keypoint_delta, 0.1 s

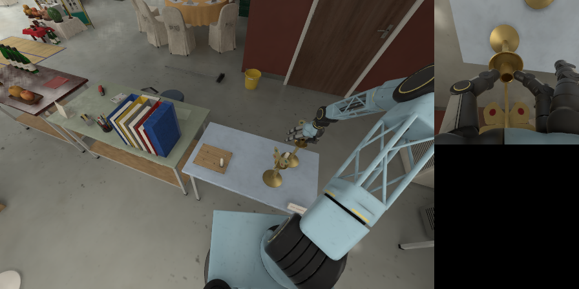R 567 874 675, 0 99 17, -96 -5 26, 27, tips 0 -26 175, 30 103 173, 0 24 178, -30 94 176. Base. Camera 1134, 0 81 59, 100 0 0

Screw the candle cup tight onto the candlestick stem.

R500501500506497520495504480t500497500i500500500m500503500r500500500 B500500500
